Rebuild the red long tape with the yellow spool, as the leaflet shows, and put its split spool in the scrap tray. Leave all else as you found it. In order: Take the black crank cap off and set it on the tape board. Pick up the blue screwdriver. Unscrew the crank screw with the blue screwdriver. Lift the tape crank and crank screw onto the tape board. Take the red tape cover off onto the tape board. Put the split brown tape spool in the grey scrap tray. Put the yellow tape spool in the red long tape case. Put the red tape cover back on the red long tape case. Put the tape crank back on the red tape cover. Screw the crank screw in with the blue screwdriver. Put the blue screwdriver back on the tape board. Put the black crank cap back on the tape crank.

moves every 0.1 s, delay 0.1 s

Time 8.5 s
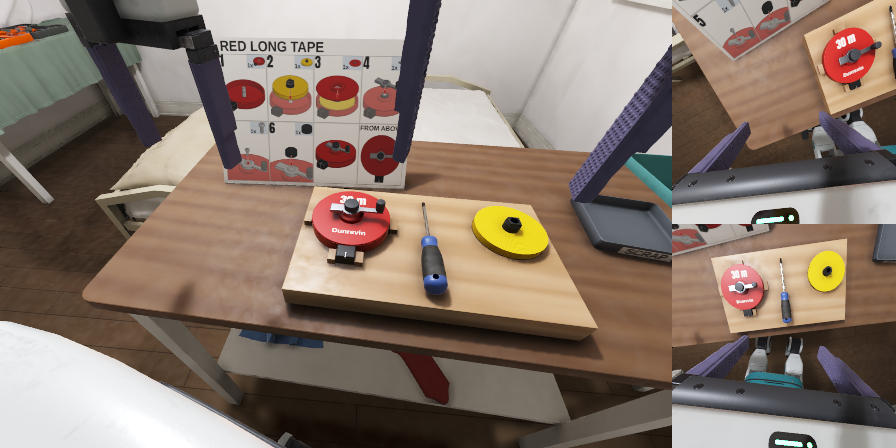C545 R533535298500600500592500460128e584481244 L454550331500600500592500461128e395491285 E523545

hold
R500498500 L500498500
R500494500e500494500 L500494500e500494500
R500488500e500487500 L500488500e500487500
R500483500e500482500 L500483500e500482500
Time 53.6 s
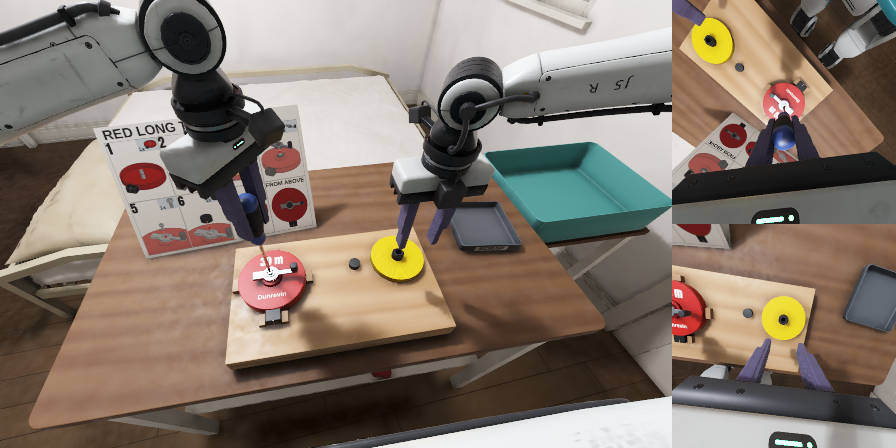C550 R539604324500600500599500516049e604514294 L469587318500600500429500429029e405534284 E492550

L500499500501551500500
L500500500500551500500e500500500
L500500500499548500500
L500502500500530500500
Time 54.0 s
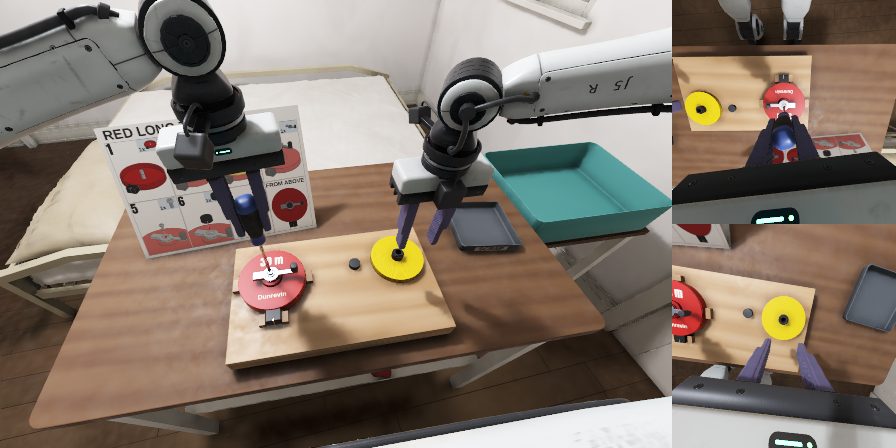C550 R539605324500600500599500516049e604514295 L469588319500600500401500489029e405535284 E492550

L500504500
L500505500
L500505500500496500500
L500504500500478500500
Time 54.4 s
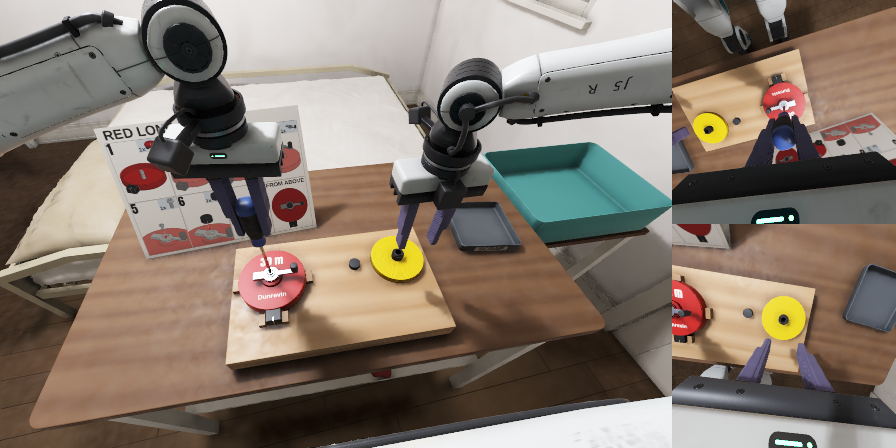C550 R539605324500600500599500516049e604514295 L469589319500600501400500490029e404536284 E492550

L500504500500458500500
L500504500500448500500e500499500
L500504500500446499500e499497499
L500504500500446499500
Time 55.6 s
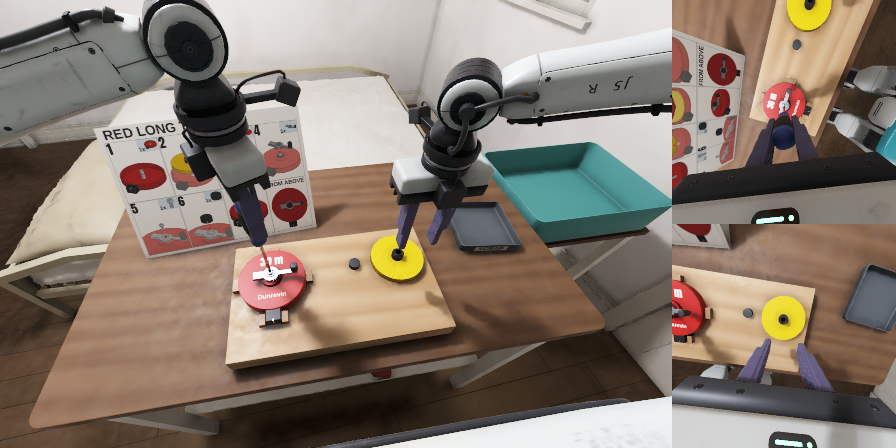C550 R539604324500600500599500516049e604514295 L469588319499600501579501438029e404533284 E492550

L500504500500446499500
L500504500500445499500e500499500
L500504500500445499500e498499499
L500504500500445499500e500500500
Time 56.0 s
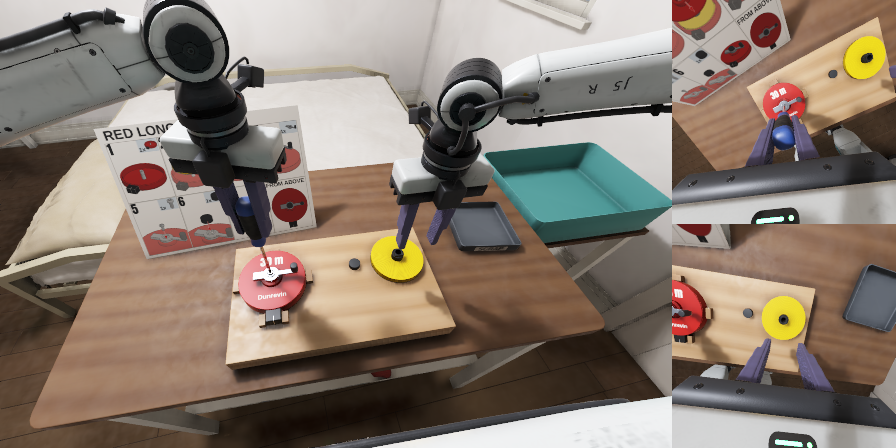C550 R539605324500600500599500516049e604514295 L469589319499600501599501514029e404534284 E492550

L500504500500446499500e499499499
L500504500499446499500
L500504500500445499500
L500504500500445499500
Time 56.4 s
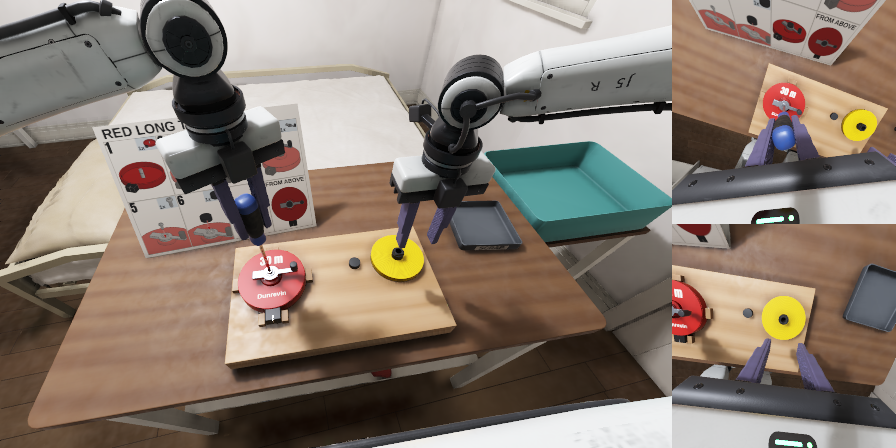C550 R539604324500600500599500516049e604514294 L469588319499600500558500582029e404531283 E492550

L500504500500445499500
L500504500500445499500e500498500
L500505500500449499500e500497500
L500505500500468499500
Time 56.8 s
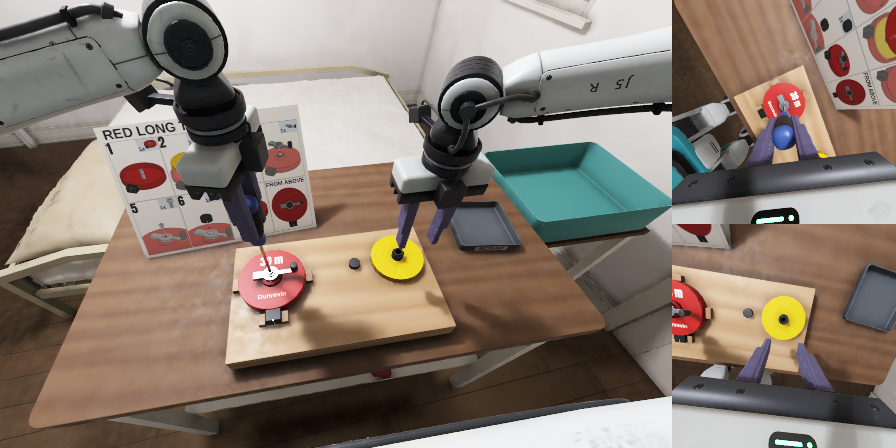C550 R539605324500600500599500516049e604514295 L469589319500600500493500600029e404531283 E492550

hold
hold
hold
L500500501499505500500
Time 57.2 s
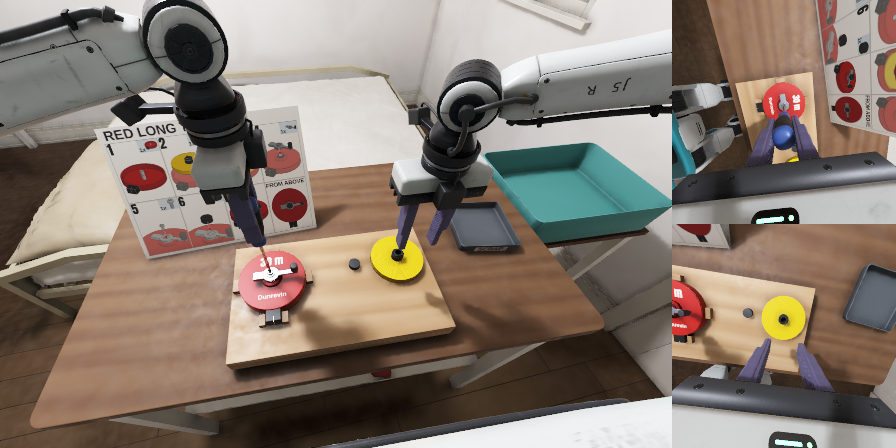C550 R539605324500600500599500516049e604514295 L469589319500600500485500599029e404531283 E492550

L500496501499514500500
L500495500500530499500
L500497499500544500500
L500500499500549500500
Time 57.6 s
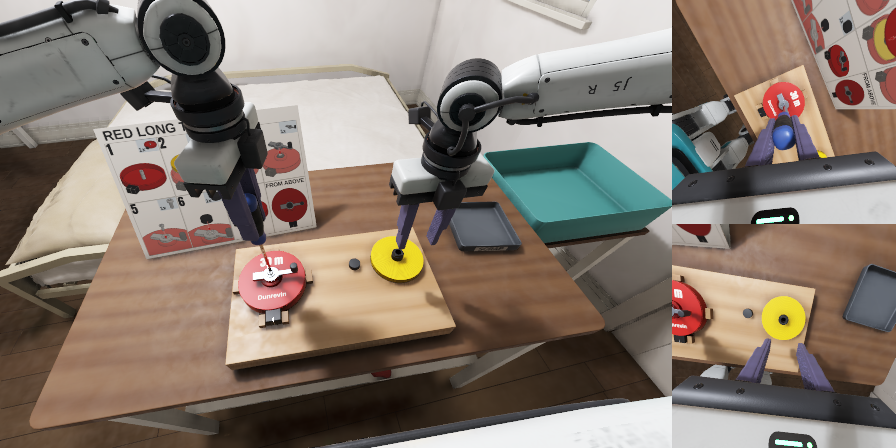C550 R539605324500600500599500516049e604514295 L470588318500600500537500593029e404532283 E492550

L500500501500551500500
L500499501500551500500e500500500
L500500500500551500500
L500500500500551500500
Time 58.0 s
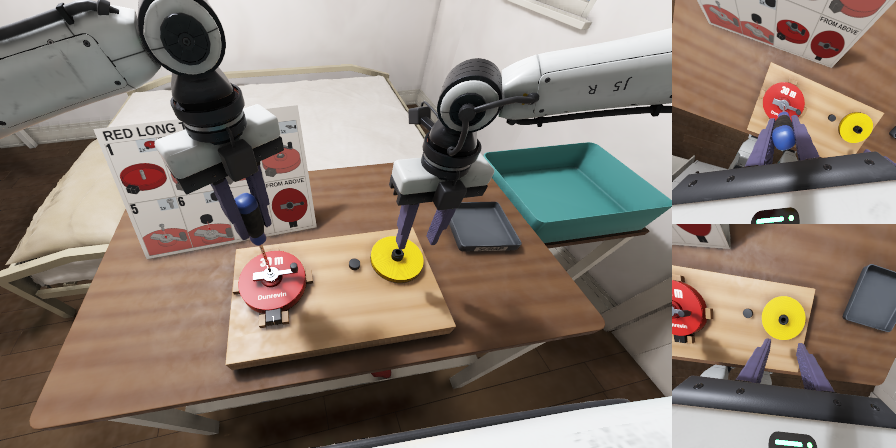C550 R539605324500600500599500516049e604514295 L469587319500600500588500548029e404533283 E492550

L500500500500551500500
L500500500500551501500e502499501
L500500500500551501500
L500499500500551500500
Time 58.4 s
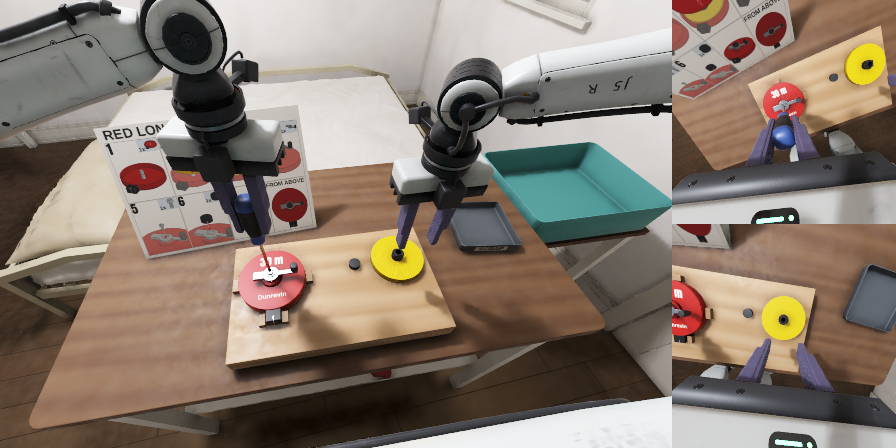C550 R539604324500600500599500516049e604514295 L469587319499600500593500462029e405533284 E492550

L500500499500551500500
L500500500500551500500e500500500
L500500500500551500500
L500500500500551500500
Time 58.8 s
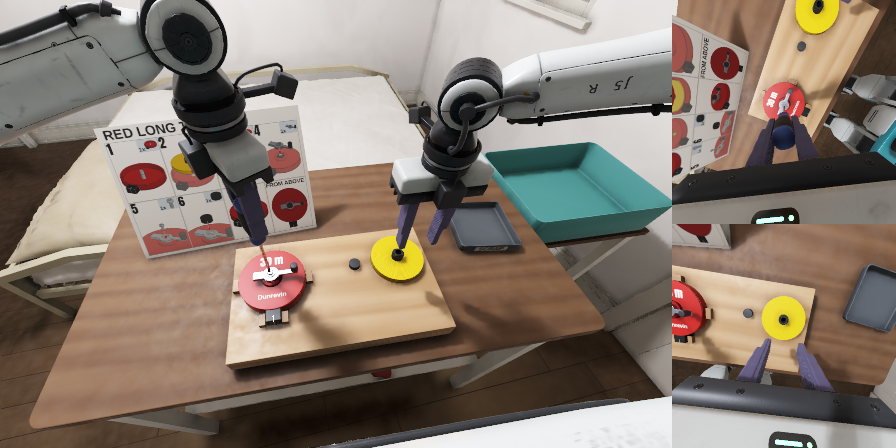C550 R539605324500600500599500516049e604514295 L469588318500600500538500408029e405534284 E492550

L500500500500551500500
L500499500500551500500
L500500500500551500500e500499500
L500500500500552500500
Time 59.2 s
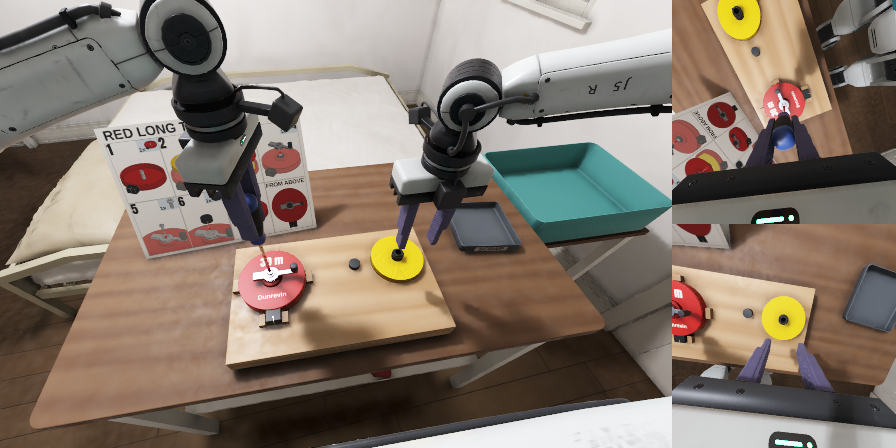C550 R539605324500600500599500516049e604514295 L469588318499600500471500404029e405535284 E492550

L500500500500552500500
L500500500500551499500
L500499500500551499500
Re500500499 L500500500501551500500e499499500
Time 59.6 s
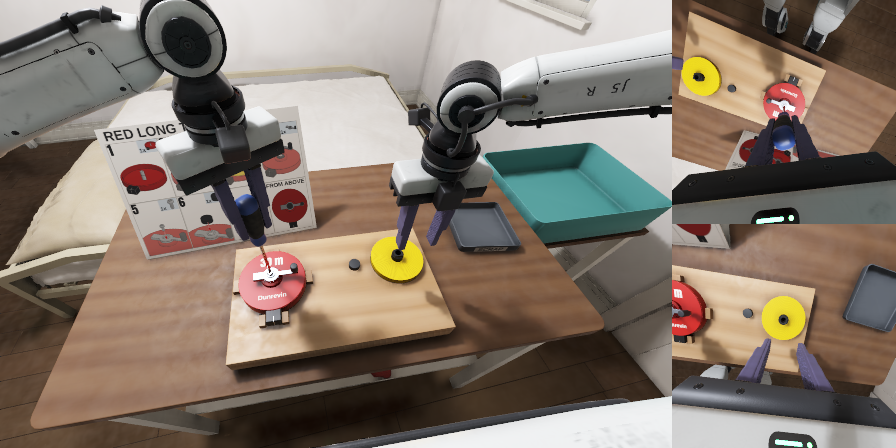C550 R539605324500600500599500516049e604514295 L469588319500600500407500463029e405536284 E492550

L500500500501547500500
L500501500500529500500
L500504500
L500506500500501500500
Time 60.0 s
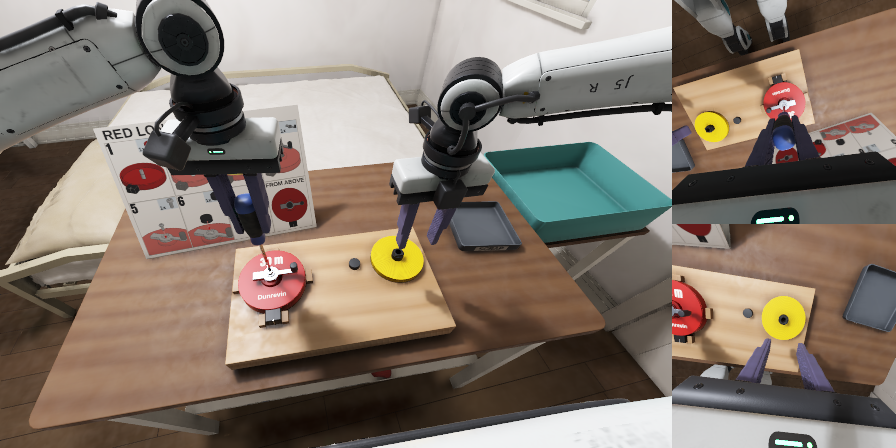C550 R539604324500600500599500516049e604513294 L469588319500600500400500498029e404536284 E492550

L500505500500497500500
L500504500500478500500
L500504500500457500500
L500504500500448500500e501500500
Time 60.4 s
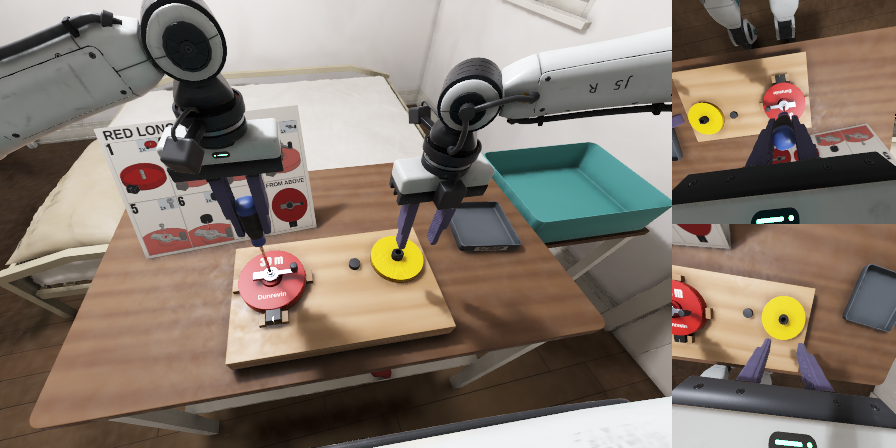C550 R539605324500600500599500516049e604514295 L469588319500600501410500457029e405537284 E492550

L500504500500446500500e500499500
L500504500500445499500e500500500
L500504500500445499500e500501500
L500504500500445499500
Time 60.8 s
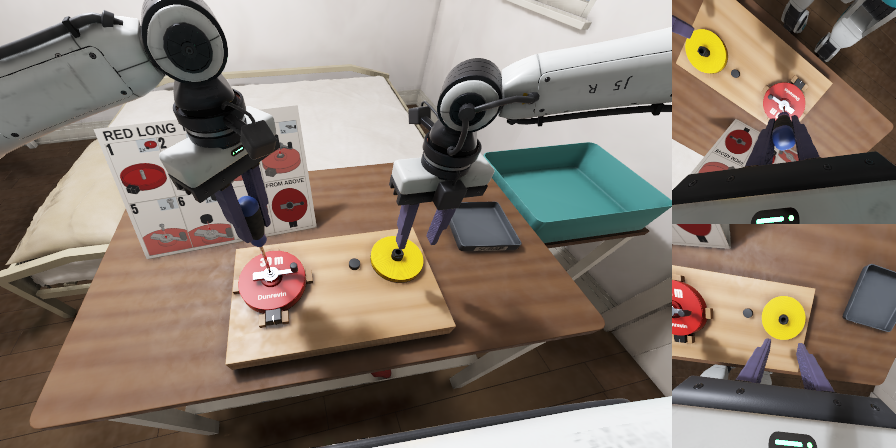C550 R539605324500600500599500516049e604514295 L469589319500600501459501409029e404536284 E492550

L500504500499445500500
L500504501499445500500e500500500
L500504500500446500500e500498500
L500504500500446499500e499498499
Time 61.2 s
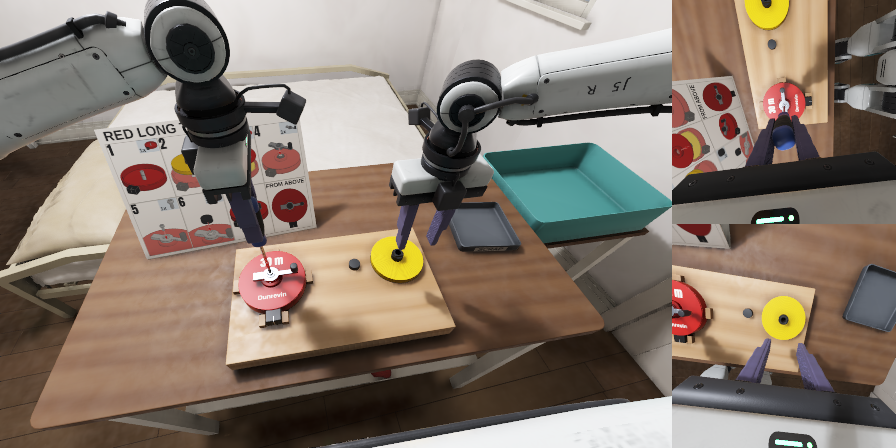C550 R539605324500600500599500516049e604514295 L469589319499600501547501412029e405536284 E492550

L500504500500445499500
L500504500500445499500
L500504500500445499500
L500504500499445499500
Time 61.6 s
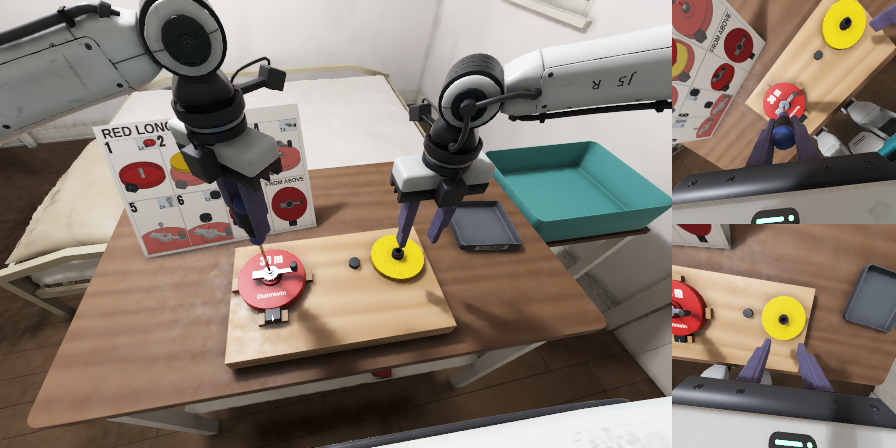C550 R539604324500600500599500516049e604513294 L469588319500600500597501474029e404534284 E492550

L501504500499445499500
L501504500500445500500e498499499
L501504500500445500500e500498500
L500504500500445499500e498501499
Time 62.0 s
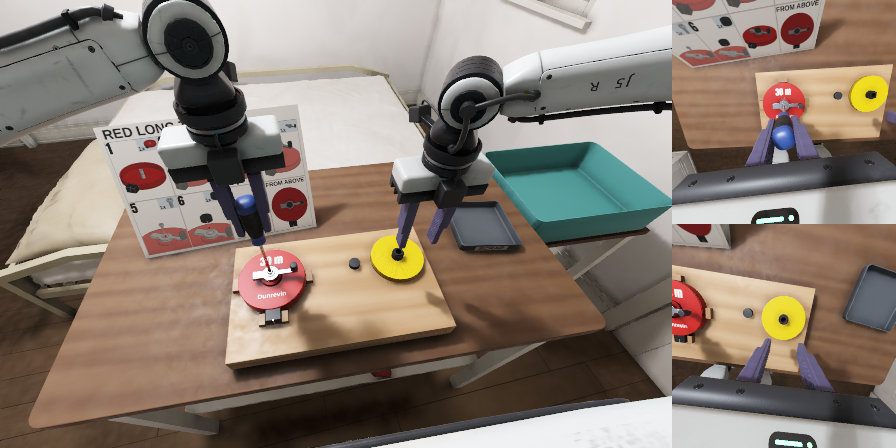C550 R539604324500600500599500516049e604514295 L470588319499600500590501543029e405534284 E492550

L500504500500445499500e498502499
L500504500500445499500e498501499
L500505500500446499500e497499498
L500505500500446499500
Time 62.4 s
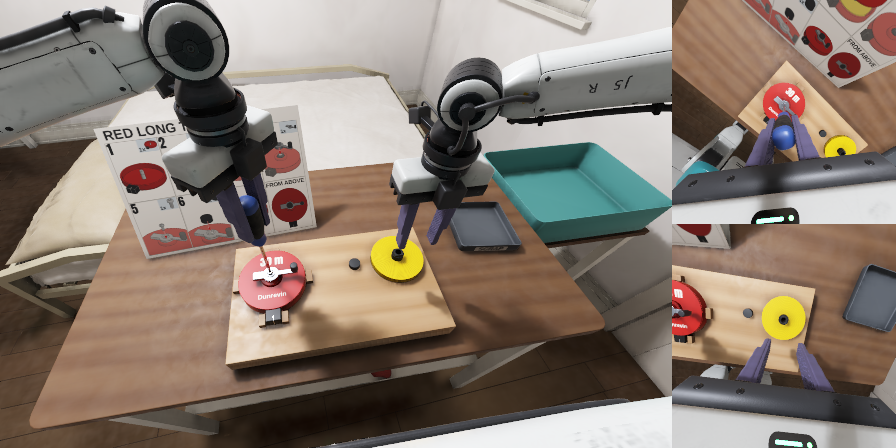C550 R539604324500600500599500516049e604513295 L469587319500600500521500598029e404532284 E492550

L500505501499449499500
L500505501499467499500
hold
hold
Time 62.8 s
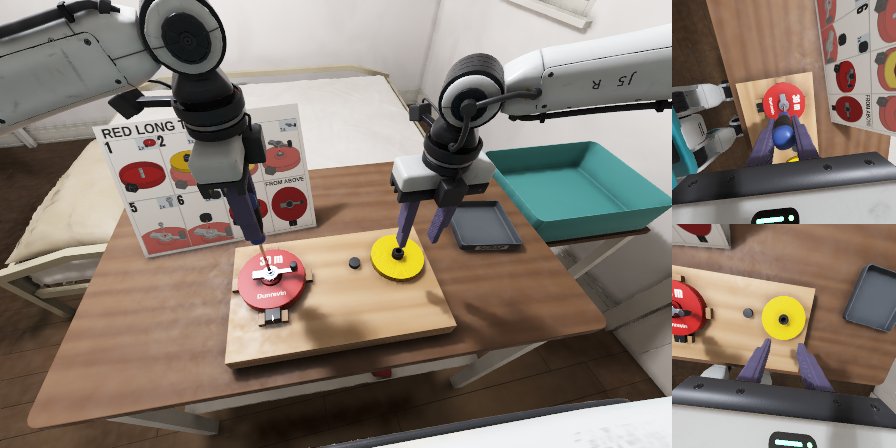C550 R539603324500600500599500516049e604513294 L469587319500600500484500599029e404532284 E492550

hold
L500500500500505499500
L500496500500514499500
L501495500500530500500
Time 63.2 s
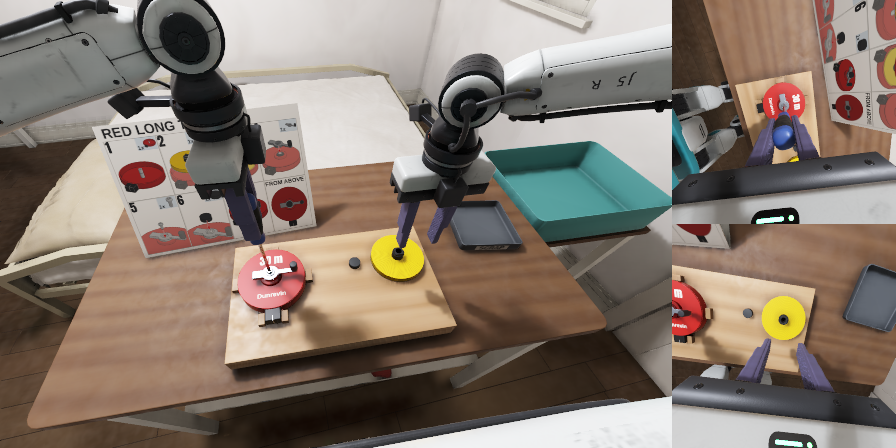C550 R539604324500600499599500516049e604513294 L469586318500600500501500600029e404532283 E492550

L501497500500544500500
L500500500500549500500e500499500
L499500500500551500500
L500499500500551500500
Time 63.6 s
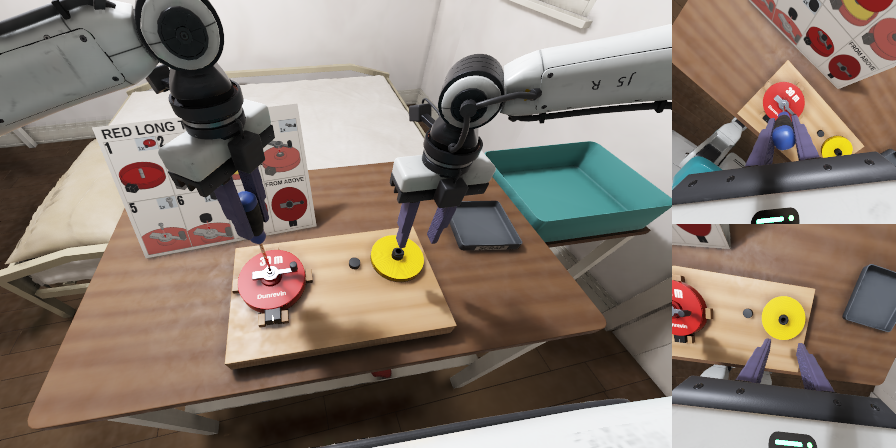C550 R539604324500600500599500516049e604513294 L469587319500600500562500578029e404533283 E492550

L500500500500551500500
L500500500500551500500
L500500500500551500500e500499500
L500500500500551501500
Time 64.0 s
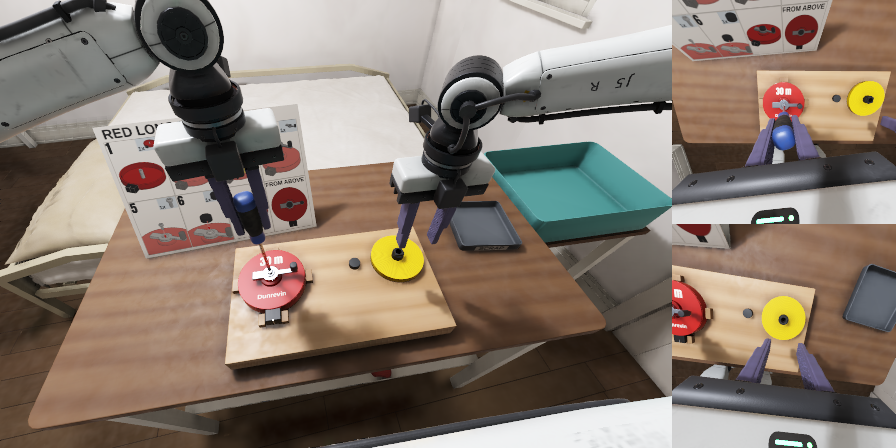C550 R539604324500600500599500516049e604513294 L469587319500600499599500511029e405534284 E492550

L500500500500551500500
L501500500500551500500
L500500500501551500500
L500500500501551500500e500500500
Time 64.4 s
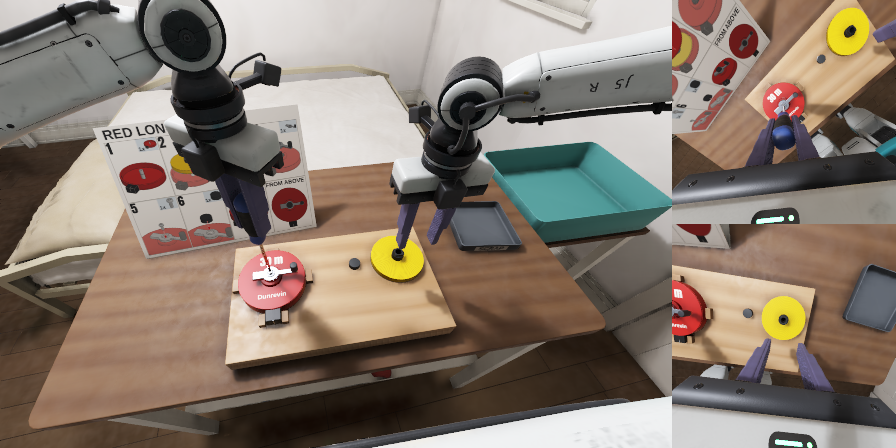C550 R539604324500600500599500516049e604513294 L470587319500600500571500430029e405535284 E492550

L499500500500551500500
L500499500500551500500
L500500500500551500500
L500500500500552500500e500500500
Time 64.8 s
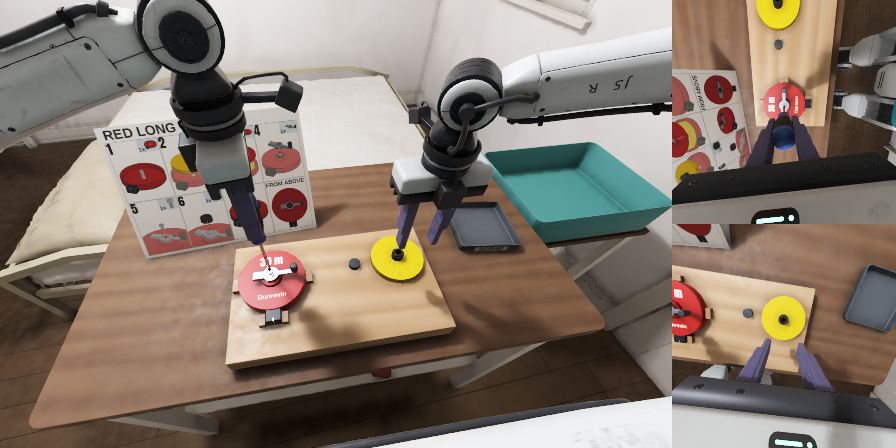C550 R539605324500600500599500516049e604514294 L469587319500600500510500401029e405536284 E492550

L500500500500551500500
L500500500501551500500
L500500500501551500500
L500499500500551500500e501498500
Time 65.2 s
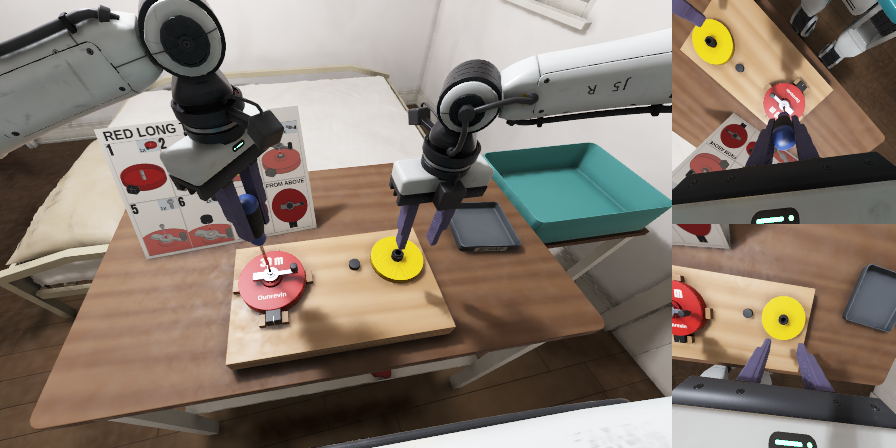C550 R539605324500600500599500516049e604514295 L469588319500600500429500430029e405537284 E492550

L500499500500551500500
L500500500500551500500
L500501500500548500500e499491499
L501502500500529500500
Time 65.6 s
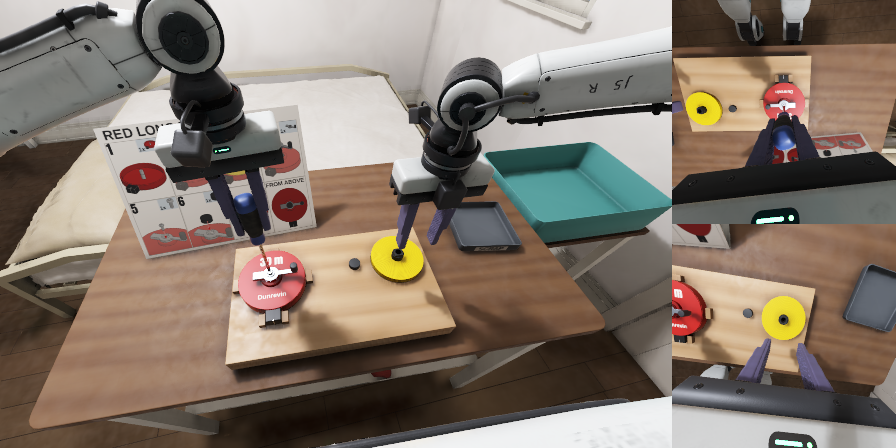C550 R539605324500600500599500516049e604514294 L470587319500600500401500489029e405534284 E492550

L500503500500509500500
L500505500
L500505500500497499500
L500504500500478499500e497498498
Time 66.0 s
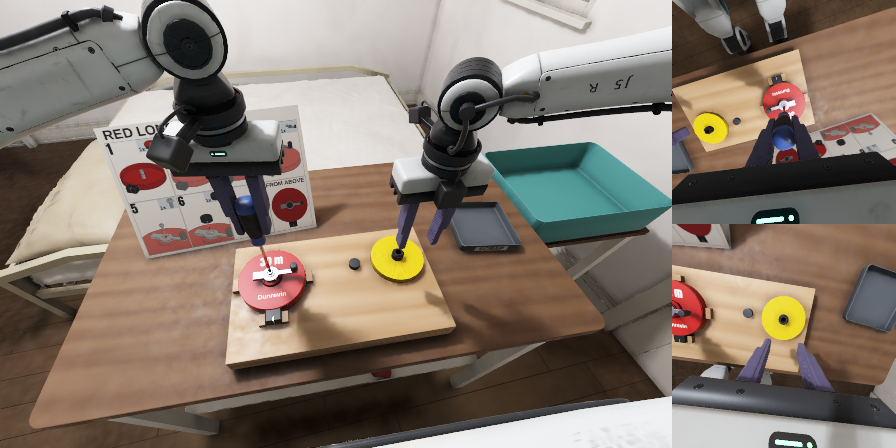C550 R539604324500600500599500516049e604514295 L469588319500600500400500496029e404534284 E492550

L500504500500457500500
L501504500500448500500
L500504500500446499500
L500504500500445499500
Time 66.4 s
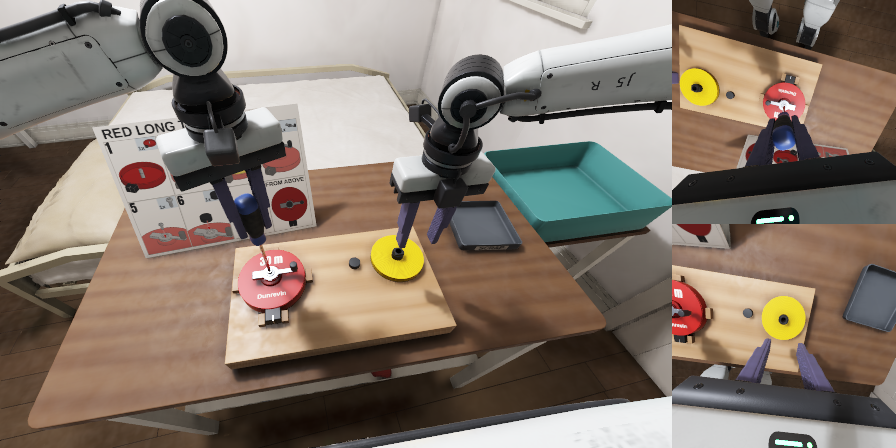C550 R539604324500600500599500516049e604513294 L469588319500600501427500432029e404533284 E492550

L500504500500445499500e500498500
L501504500500445500500e500497500
L500504500500445499500e500500500
L500504500500446499500e500500500
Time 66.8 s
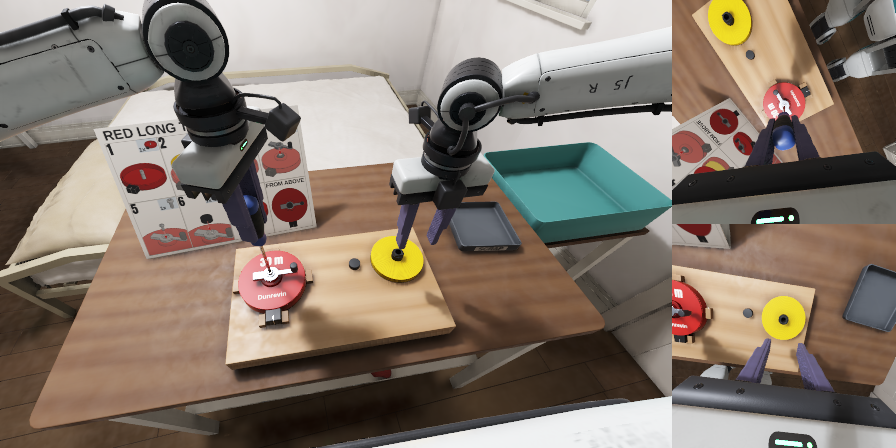C550 R539605324500600500599500516049e604514295 L469588319499600501509501400029e404532284 E492550

L500504500499445499500e499498499
L500504500499445499500
L500504500500445499500
L500504500500445499500
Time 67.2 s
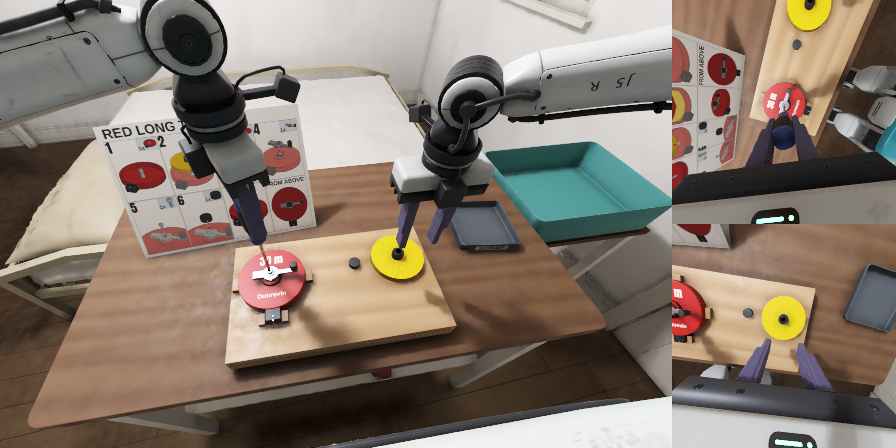C550 R539604324500600500599500516049e604513294 L469588319499600500572501431029e404530283 E492550

L500504500500445499500
L501504500499445499500e500498500
L501504500499446499500
L500505500500446499500
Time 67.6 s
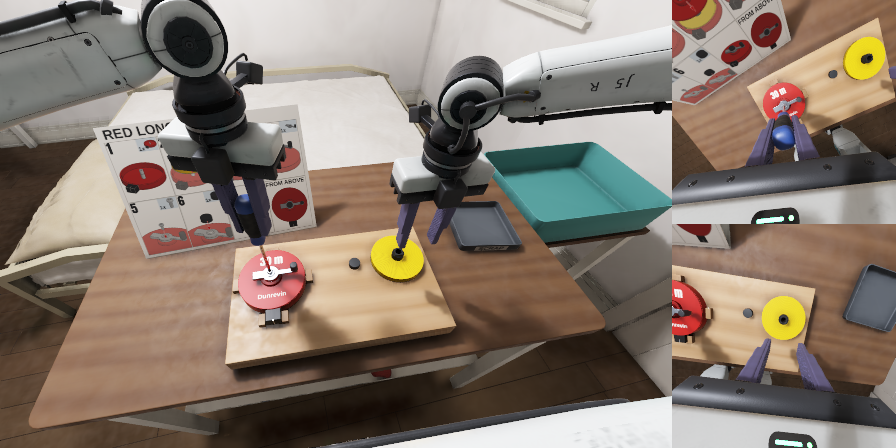C550 R539604324500600500599500516049e604513295 L469588319499600500599501514029e404530283 E492550

L500505500500445499500
L500505500500445499500e499497499
L501505500500445499500
L500505500500445499500
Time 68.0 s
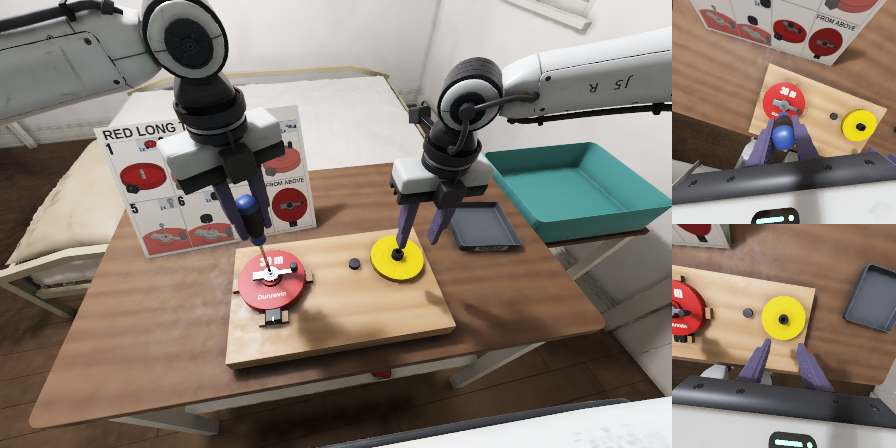C550 R539604324500600500599500516049e604514295 L469588319499600500565500576029e404528283 E492550

L500505500500445499500
L500505500500445499500
L500505500500449499500e499498499
L500505500500468499500e499498499
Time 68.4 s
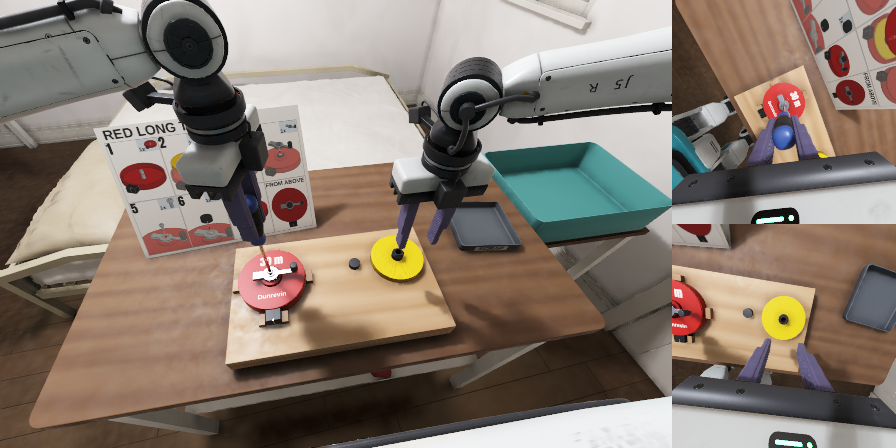C550 R539604324500600500599500516049e604513295 L469588319500600500487500599029e404527283 E492550

L500505500500488499500
hold
L500505501499498499500
hold
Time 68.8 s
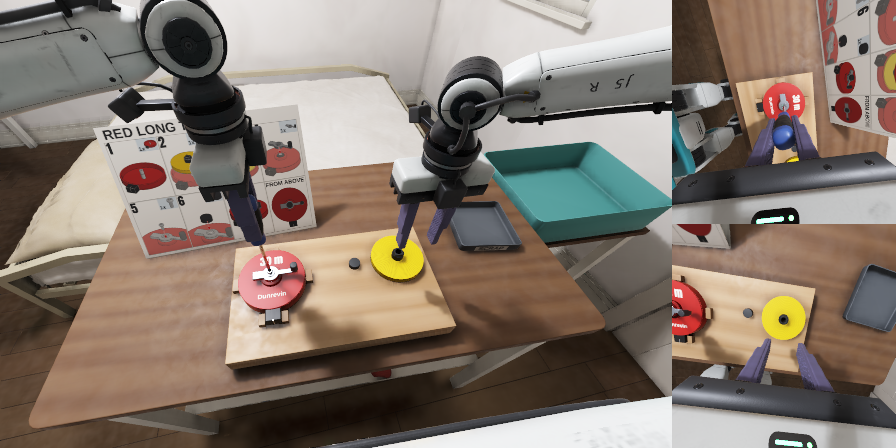C550 R539604324500600500599500516049e604513295 L469588319500600500483500599029e404527283 E492550

hold
L500500500500505499500
L500496500500514499500
L501495500500530499500
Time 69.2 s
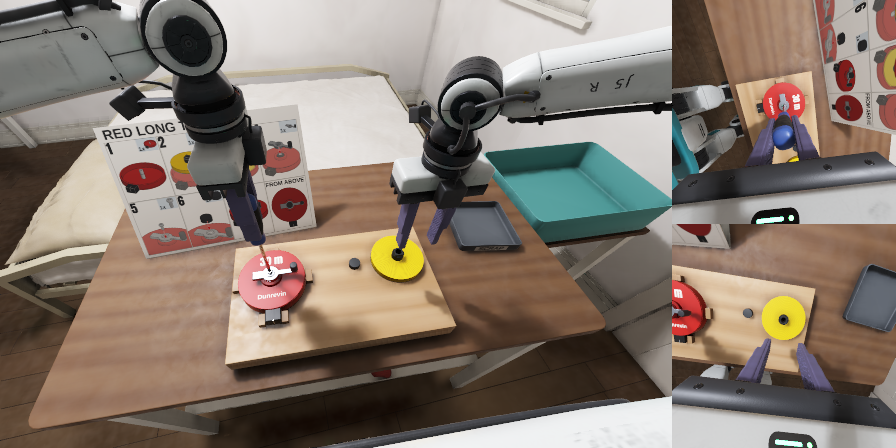C550 R539604324500600500599500516049e604513294 L470587319500600500500500600029e404527282 E492550

L501497500500544500500
L500500500500550500500e501502501
L500500500500551500500
L499500499500551500500
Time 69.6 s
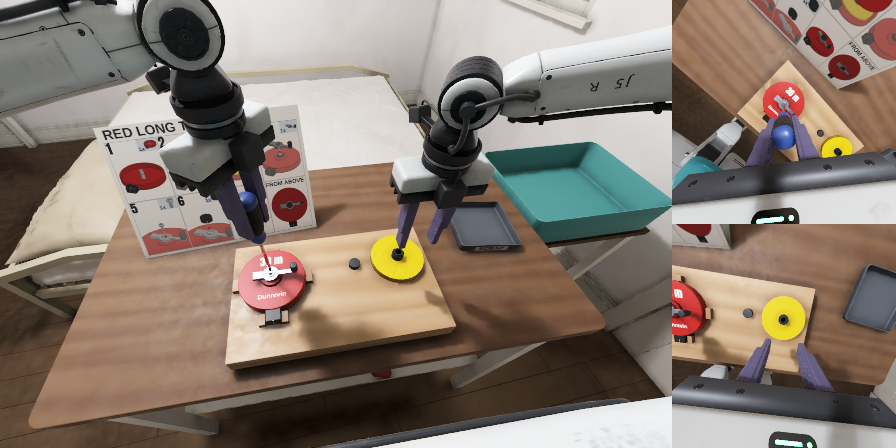C550 R539604324500600500599500516049e604513294 L470587319500600500562500579029e404528283 E492550

L500500499500551500500
L500500500500551500500e500500500
L500500501500551501500
L500499501501551500500
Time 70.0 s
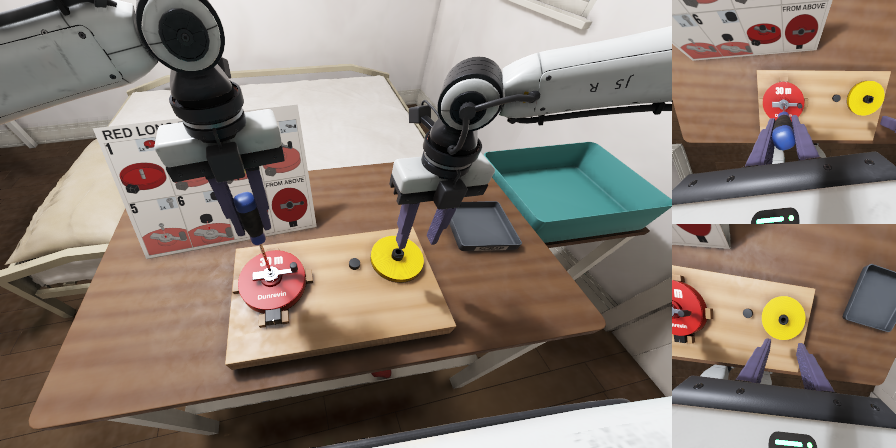C550 R539604324500600500599500516049e604513294 L470587319500600500600500501029e404529283 E492550

L500500500500551500500
L500500499500551500500
L500500500500551500500e500500500
L500500500500551500500
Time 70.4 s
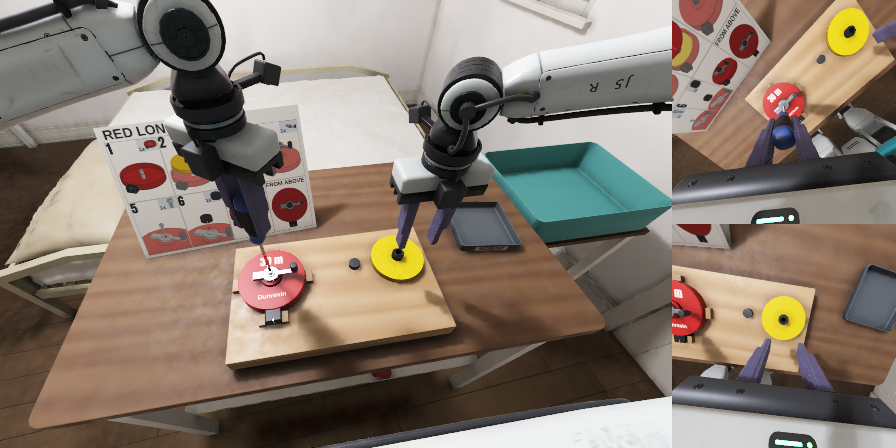C550 R539604324500600500599500516049e604513294 L470587319500600500578500437029e404531283 E492550

L500500500500551500500
L500500500501551500500
L500500500501551500500
L500500500500551500500e500501500
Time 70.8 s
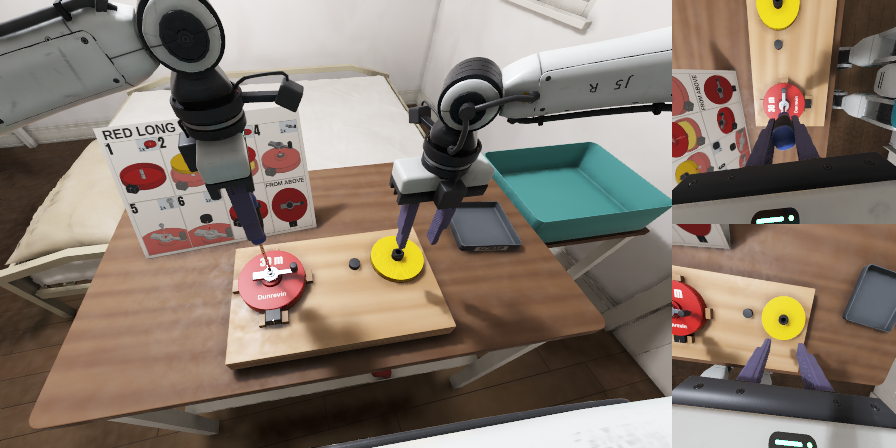C550 R539604324500600500599500516049e604513294 L469587319500600500510500401029e404533283 E492550

L500500500500551500500
L500499500500551500500
L500499500500551500500e500500500
L500500500500551500500
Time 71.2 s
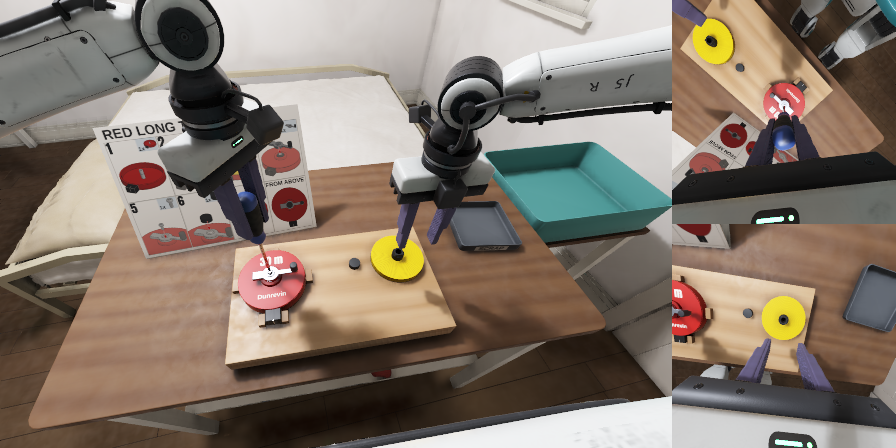C550 R539604324500600500599500516049e604513294 L470587319500600500437500423029e404533284 E492550

L500500500501551500500
L500500500501551500500
L500500500500548500500e500500500
L500502500500529500500
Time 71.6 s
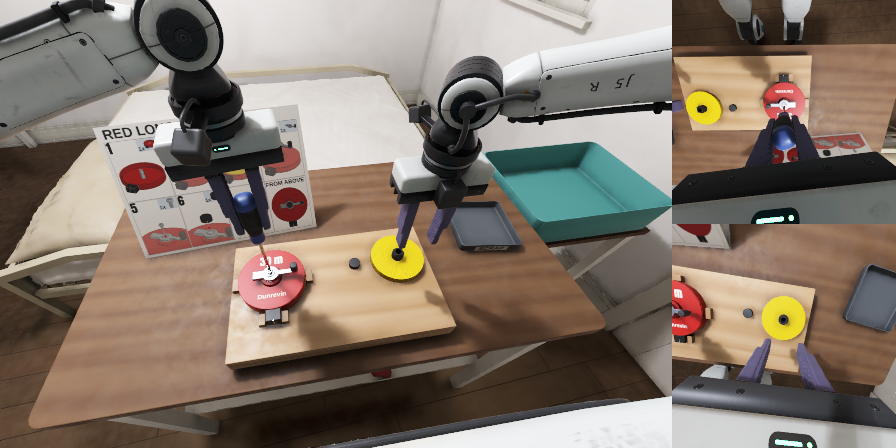C550 R539604324500600500599500516049e604513294 L469587318500600500401500489029e404534284 E492550

L500504500500510500500
L500505500
L501505500500496500500
L500504500500477500500
